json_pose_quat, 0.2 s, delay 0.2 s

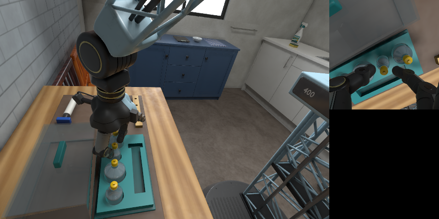R 730 -29 93, -1 -7 -100, -42 -91 6, 34, tips 0 -30 176, 30 122 159, 0 27 178, -30 123 158. Camera 683 320 486, -18 -79 -59, -98 12 14
{"arm": {"position": [0.730, -0.029, 0.093], "rotation": [0.033, 0.976, -0.215, 0.002], "gripper": 0.034, "thumb": [0.000, -0.030, 0.176], "index": [0.030, 0.122, 0.159], "middle": [0.000, 0.027, 0.178], "ring": [-0.030, 0.123, 0.158]}}

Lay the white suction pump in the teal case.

{"arm": {"position": [0.730, -0.029, 0.104], "gripper": 0.035, "thumb": [0.000, -0.031, 0.176], "index": [0.030, 0.126, 0.156], "middle": [0.000, 0.028, 0.178], "ring": [-0.030, 0.125, 0.157]}}
